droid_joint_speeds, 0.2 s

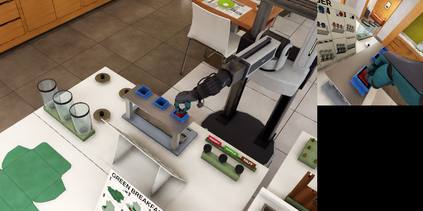R joints 5 94 88 -35 -78 74, 671 -154 995, 7 1 -100, 26 -97 1, 0, tips 15 43 121, 23 59 122, 7 54 123, -8 29 64, -17 31 56. Torso joints 654. Base. Camera 1526 331 2067, -55 -40 -73, -63 77 6

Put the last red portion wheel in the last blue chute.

[-0.01, -0.11, -0.003, -0.02, 0.08, 0.07, 1.00, 0.000, 0.000, 0.000, 0.000, 0.000, 0.000, 0.000, 0.000, 0.000, 0.000, 0.000, 0.000, 0.000, 0.000, 0.000, 0.000, 0.000, 0.000, 0.00]
